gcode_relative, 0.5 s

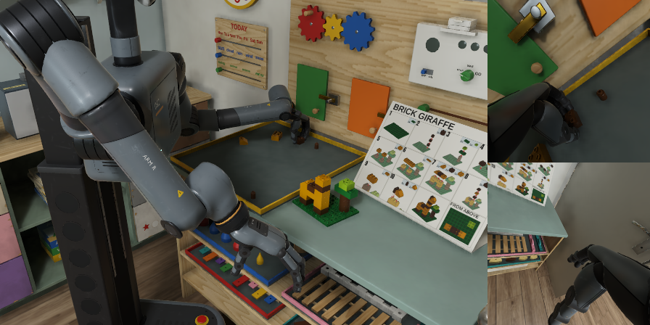R 395 -315 871, 0 0 -100, 100 0 0, 96, tips 17 -13 122, 29 106 123, 6 107 125, -18 107 121. L 455 630 725, 0 1 -100, -62 -78 -1, 31, tips 17 -23 124, 26 -71 124, 6 -70 124, -13 -40 67. Base. Camera 438 -987 1464, -11 88 -47, 99 12 -1

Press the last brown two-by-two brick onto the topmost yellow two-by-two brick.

T2 G91 G1 X0.0 Y0.0 Z0.0 A0.0 B0.0 C0.0 S11.3
T2 M100 (thumb) 3.0 -29.2 -11.0
T2 M100 (index) -1.4 13.0 -3.3
T2 M100 (middle) 0.0 13.3 -5.2
T2 M100 (ring) 0.0 -0.2 -1.8
